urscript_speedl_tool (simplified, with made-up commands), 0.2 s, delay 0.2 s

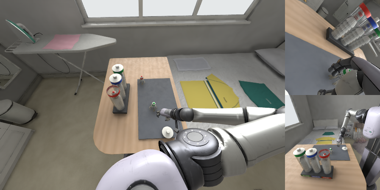R 134 628 216, 0 100 1, -83 -1 55, 42, tips 13 12 104, 20 67 106, 5 67 106, -8 34 56. Base. Head -21 57. Camera 734, 0 84 54, 100 0 0

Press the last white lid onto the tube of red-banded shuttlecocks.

speedl(in_tool([0.059, -0.088, 0.067, 0.00, 0.01, 0.03]), a=5)
rq_move(121)
set_thumb([0.000, 0.000, 0.000])
set_index([0.000, 0.000, 0.000])
set_middle([0.000, 0.000, 0.000])
set_ring([0.000, 0.000, 0.000])
set_base([0.000, 0.000, 0.00])
set_head([0.00, 0.00])
